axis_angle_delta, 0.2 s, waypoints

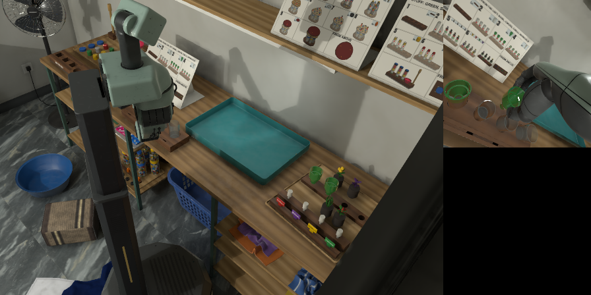R 211 613 232, 0 0 -100, 92 39 0, 51, tips 20 21 148, 31 91 150, 8 91 150, -13 52 67. Base. Camera -116 -1086 1400, 28 68 -68, 93 -36 3

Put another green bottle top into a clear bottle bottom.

position: -3.0 2.0 -0.8; rotation: 0.39 0.20 0.90 1.1; gripper: 3.6; thumb: 0.1 1.3 -0.2; index: 0.0 -0.6 0.0; middle: 0.0 -0.7 -0.1; ring: 0.0 0.0 0.0
base: 0.0 0.0 0.0
